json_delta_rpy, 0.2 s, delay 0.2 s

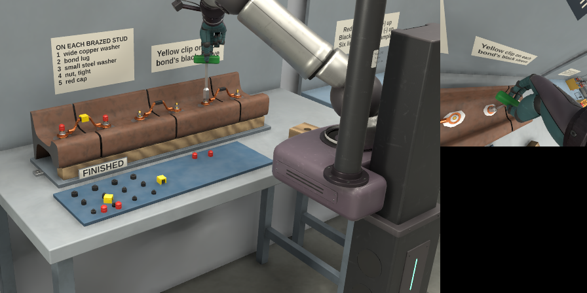R 684 -52 1047, -2 1 -100, 79 -61 -2, 14, tips 15 33 124, 24 62 125, 5 62 125, -10 43 56, -22 42 51. Base. Camera -711 1003 1539, 71 -57 -41, -61 -79 4

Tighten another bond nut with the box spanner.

{"arm": {"position": {"x": 0.0, "y": 0.7, "z": 0.7}, "rotation": {"roll": -0.2, "pitch": -0.1, "yaw": 21.5}, "grip": 0.00}}
